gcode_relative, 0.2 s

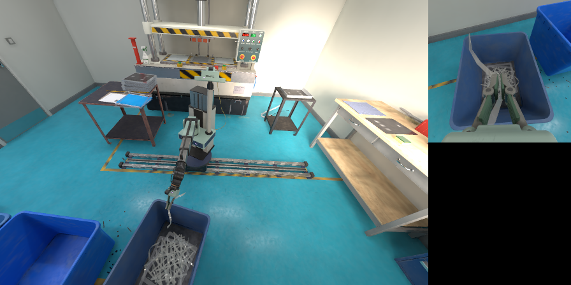R 855 364 722, 78 13 -62, 17 -99 0, 4. Base. Camera 1084 792 1744, -65 -32 -69, -48 88 5

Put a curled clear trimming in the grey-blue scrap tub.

G91 G1 X4.3 Y1.5 Z-6.0 A-0.2 B0.3 C0.0 S0.0
